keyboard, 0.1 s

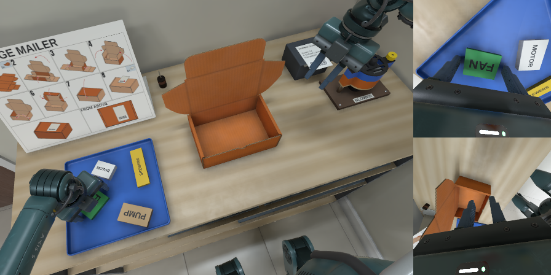R 241 451 391, -24 97 -7, 72 13 -68, 30. L -346 656 154, -11 99 7, 54 0 84, 89. Base. Camera 678, -4 88 47, 100 5 0

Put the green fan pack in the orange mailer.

L> f1 q1
